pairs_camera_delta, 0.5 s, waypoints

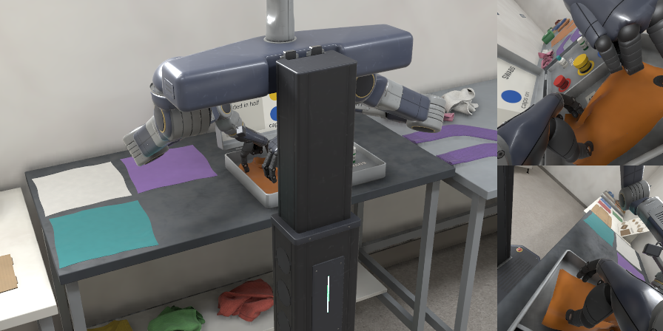R 104 25 1861, 4 89 45, -91 23 -36, 62, tips 15 8 124, 24 85 126, 6 85 126, -10 41 66, -21 39 59. L 26 1 2000, 4 89 46, -90 23 -36, 54, tips 15 -13 124, 24 -80 125, 6 -82 125, -10 -40 66, -22 -39 60. Base. Camera 924, -3 -89 -45

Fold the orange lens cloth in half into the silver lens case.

R: position x=+0 y=+0 z=+0 grip=-1 thumb thumb_x=+0 thumb_y=+0 thumb_z=+0 index index_x=+0 index_y=+0 index_z=+0 middle middle_x=+0 middle_y=+0 middle_z=+0 ring ring_x=+0 ring_y=+0 ring_z=+0 little little_x=-1 little_y=+0 little_z=-1 | L: position x=-3 y=+4 z=-1 rotation rx=-0.1 ry=+0.0 rz=+0.0 grip=+10 thumb thumb_x=-1 thumb_y=+1 thumb_z=+1 index index_x=+0 index_y=-3 index_z=+0 middle middle_x=+0 middle_y=-3 middle_z=+1 ring ring_x=+0 ring_y=+0 ring_z=-1 little little_x=+0 little_y=+0 little_z=-1 | base forward=+0 left=+0 turn_left=+0.0
